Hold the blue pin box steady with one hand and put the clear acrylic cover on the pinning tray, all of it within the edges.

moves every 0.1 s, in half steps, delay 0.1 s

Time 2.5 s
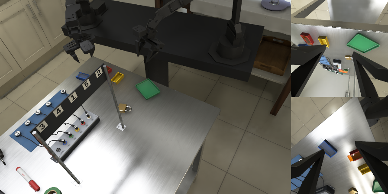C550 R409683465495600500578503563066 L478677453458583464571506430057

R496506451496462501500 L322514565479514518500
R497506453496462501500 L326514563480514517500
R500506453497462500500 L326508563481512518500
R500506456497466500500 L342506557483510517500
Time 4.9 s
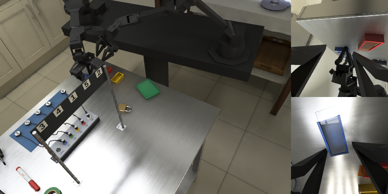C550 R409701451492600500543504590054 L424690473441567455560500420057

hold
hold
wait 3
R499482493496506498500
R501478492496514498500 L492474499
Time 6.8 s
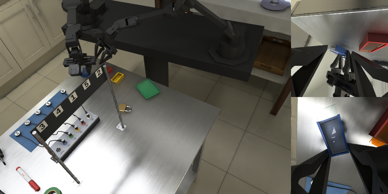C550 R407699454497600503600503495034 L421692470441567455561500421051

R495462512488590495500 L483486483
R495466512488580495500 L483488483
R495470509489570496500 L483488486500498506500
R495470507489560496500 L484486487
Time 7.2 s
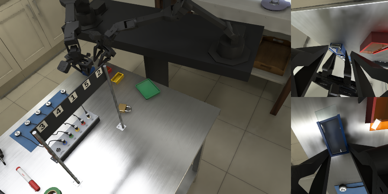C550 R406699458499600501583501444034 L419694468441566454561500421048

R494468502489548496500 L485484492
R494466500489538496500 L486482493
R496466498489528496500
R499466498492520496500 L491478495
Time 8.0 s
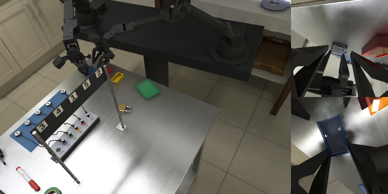C550 R404701460501600500556499417034 L418696467441566454562500421048

L493474495500500506496
R505468493 L491478495
R506470495 L489482496500502506500
L487484497498504504500
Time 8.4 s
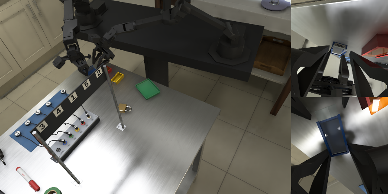C550 R404701460501600499556499417034 L418696467441566454562500421044

R506470495 L486484496
L488482495500504503500
L491480495501502504471
hold
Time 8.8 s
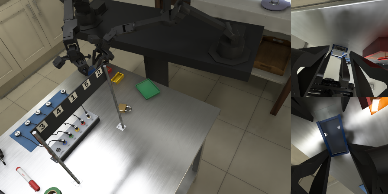C550 R404701460501600499556499417034 L417698467441567455560499420044

hold
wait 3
L494456502499500508500
L501442510499502511500
L513438518
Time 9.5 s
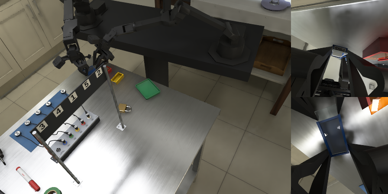C550 R404701460501600499555498417034 L417698467441567455560499420029

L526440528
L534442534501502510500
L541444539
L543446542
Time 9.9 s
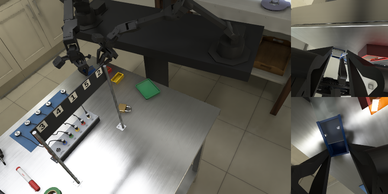C550 R404701460501600499555498417034 L423698470441567455560500420029

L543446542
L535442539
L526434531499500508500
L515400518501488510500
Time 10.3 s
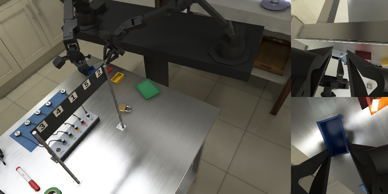C550 R404701460501600499555498417034 L430698476441567455560500420029

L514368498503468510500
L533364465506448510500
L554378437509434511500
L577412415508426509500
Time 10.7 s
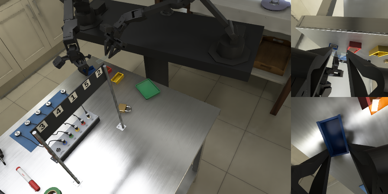C550 R404701460501600499555498417034 L435688475450568446573500432029

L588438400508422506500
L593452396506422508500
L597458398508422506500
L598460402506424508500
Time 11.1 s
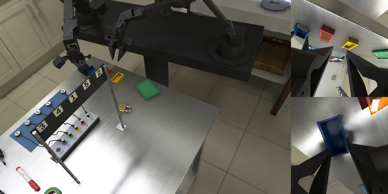C550 R404701460501600499555498417034 L447685463472570434593502463029

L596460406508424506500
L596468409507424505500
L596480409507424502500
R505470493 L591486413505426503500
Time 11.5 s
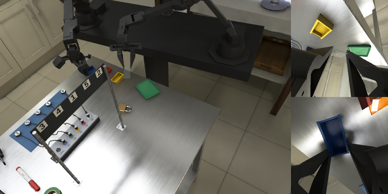C550 R404701460501600499555498417034 L466686446506572431599502511029

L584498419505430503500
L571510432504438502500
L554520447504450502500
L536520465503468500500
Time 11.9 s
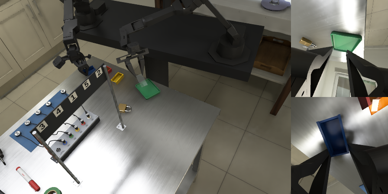C550 R404701460501600499555498417034 L480688434531574440588501547029

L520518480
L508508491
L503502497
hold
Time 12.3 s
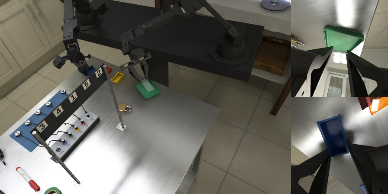C550 R404701460501600499555498417034 L484692430537575445583500556029

hold
L498498494
L496504493497500503500
L498512491495500504500
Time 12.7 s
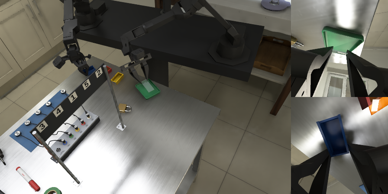C550 R404701461501600499555498417034 L484692430537575445583500556029

L499516493
L498516494
L499514496496500501500
L497508497
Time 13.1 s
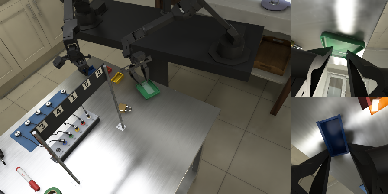C550 R404701461501600499555498417034 L484696430537574444583501556029

L497502497496502501511
L496498498497502503500
hold
hold
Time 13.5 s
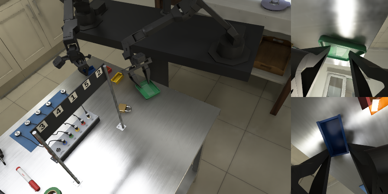C550 R404701461501600499555498417034 L484698430537574443583502556040

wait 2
R504474492494494500500 L492458499498500507500
R502478490496488498500 L487424500496500511500
R504476486496474498500 L484390508
R505474481496462498500 L477362519
R506476476497446500500 L470368536498500510500
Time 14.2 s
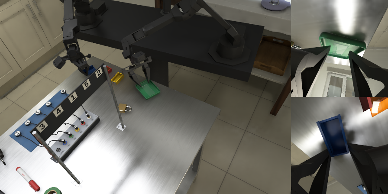C550 R404700460501600499560498420034 L484695430537573443583501556040

R505476472497432500500 L466388547500500506500
R507478468496416501500 L469408544
R510478465497406503500 L474428535
R513480466497400503500 L485456520
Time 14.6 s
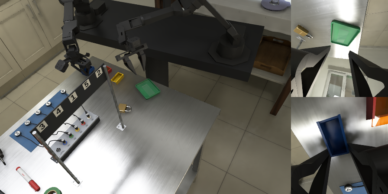C550 R405699457502600500585499448034 L480679435536574443583502556040

R516478469497396503500 L491472508
R515480472497394503500
R512480474497396503500
R510484478498400504500
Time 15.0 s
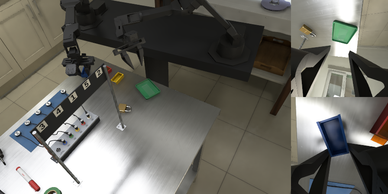C550 R407699453500600501600500505034 L478675438536574443583502556040

R510484481498404504500
R510486484497410503500
R510484487495418504500
R508476491493430504500
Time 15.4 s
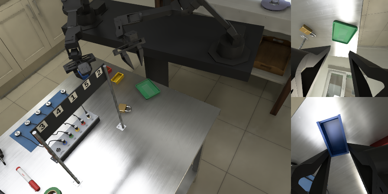C550 R407699451498600502585501553034 L478675438536574443583502556040

R506468492490442503500
R508468494491452502500
R506458492490462501500
R506456492490472501500
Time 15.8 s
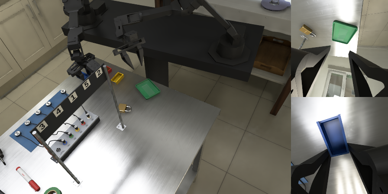C550 R408701451495600501558502582034 L478675438536574443583502556040

R508458491490480501516
hold
R506458492
hold
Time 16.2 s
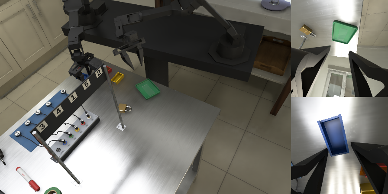C550 R408701451494600500543503590050 L478675438536574443583502556040

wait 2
R505438493
R505418496489500499505
R504392507
R503372516489498499505
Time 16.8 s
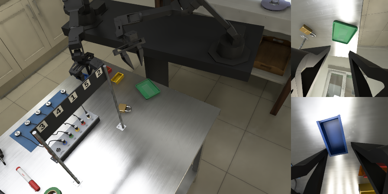C550 R408700452494600501543502590054 L478675438536574443583502556040

R503370531
R501382538493500498500
R500398537
R498414528
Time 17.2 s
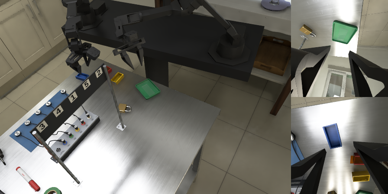C550 R408687456494600499543503590059 L478675438536574443583502556040

R500434518
R501448510
hold
hold
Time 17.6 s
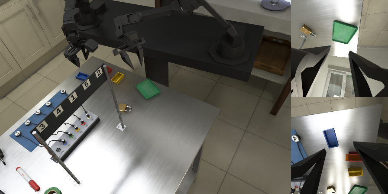C550 R408681459494600499543503590059 L478675438536574443583502556040

hold
R502458499490500498500
hold
hold
hold
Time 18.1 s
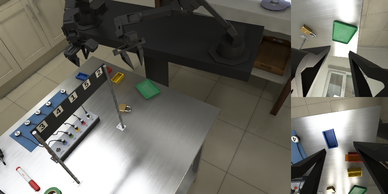C550 R408681460494600500543503590059 L478675438536574443583502556040

hold
hold
hold
hold
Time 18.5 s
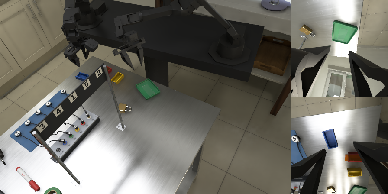C550 R408681460494600499543503590059 L478675438536574443583502556040

hold
hold
hold
hold
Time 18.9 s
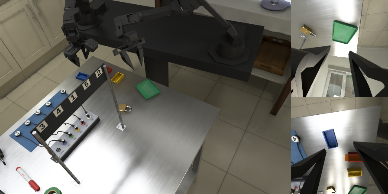C550 R408681460494600499543503590059 L478675438536574443583502556040

done
